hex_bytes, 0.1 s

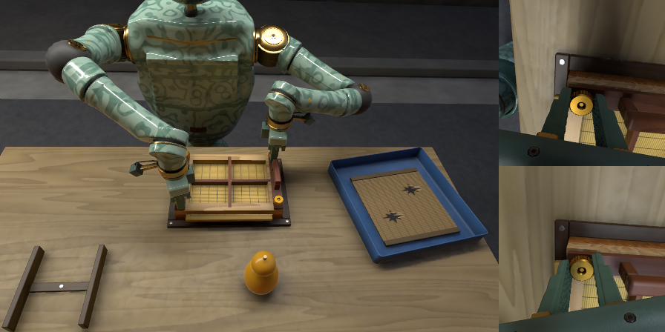R -146 723 493, 0 100 -1, -34 0 94, 25. L 112 722 669, 0 100 0, -7 0 -100, 26. Base. Camera 800, 4 76 65, 100 -5 0

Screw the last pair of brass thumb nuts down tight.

8017FF8007EE7EF7FAA7B800800800800800800E35800800800
